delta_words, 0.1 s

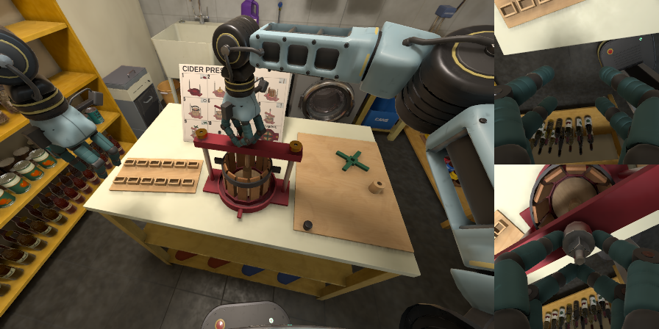R -11 336 369, 2 100 -1, 76 -2 -64, 23, tips 19 -18 130, 19 21 131, -19 5 126, -19 -5 126. L -324 316 269, 0 100 0, 94 0 -34, 43, tips 19 30 131, 19 -30 131, -19 -29 131, -19 29 131. Base. Head -4 50. Camera 1421, 0 77 64, 100 0 0

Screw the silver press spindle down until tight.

R left 6 away 12 cw 38 close 15t499529484i500456472m500477483r500525483 L away 1 close 1t500500500i500500500m500500500r500500500 B500500500
